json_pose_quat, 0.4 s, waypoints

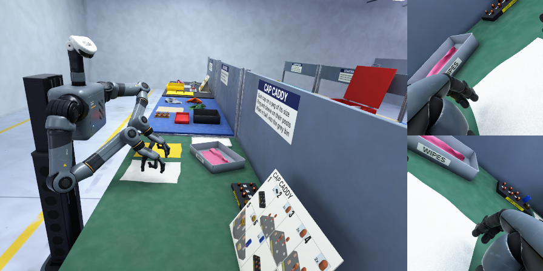R 416 -95 66, 2 0 -100, 100 -5 2, 82, tips 16 -2 124, 28 96 125, 6 96 125, -13 40 67. L 425 103 62, 1 0 -100, -100 4 -1, 82, tips 17 3 123, 28 -96 125, 6 -96 125, -13 -40 67. Base. Camera 576 -1238 665, 8 94 -33, 100 -6 6
{"right": {"position": [0.416, -0.095, 0.066], "rotation": [0.004, 0.725, 0.689, 0.007], "gripper": 0.082, "thumb": [0.016, -0.002, 0.124], "index": [0.028, 0.096, 0.125], "middle": [0.006, 0.096, 0.125], "ring": [-0.013, 0.040, 0.067]}, "left": {"position": [0.425, 0.103, 0.062], "rotation": [0.004, -0.692, 0.722, -0.004], "gripper": 0.082, "thumb": [0.017, 0.003, 0.123], "index": [0.028, -0.096, 0.125], "middle": [0.006, -0.096, 0.125], "ring": [-0.013, -0.040, 0.067]}, "base": [0.000, 0.000, 0.000]}

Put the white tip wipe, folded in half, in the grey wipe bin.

{"right": {"position": [0.406, -0.093, 0.055], "rotation": [0.003, 0.724, 0.689, 0.006], "thumb": [0.017, -0.002, 0.124], "ring": [-0.013, 0.040, 0.066]}, "left": {"position": [0.415, 0.105, 0.052], "rotation": [0.003, -0.691, 0.722, -0.003], "ring": [-0.013, -0.040, 0.066]}}
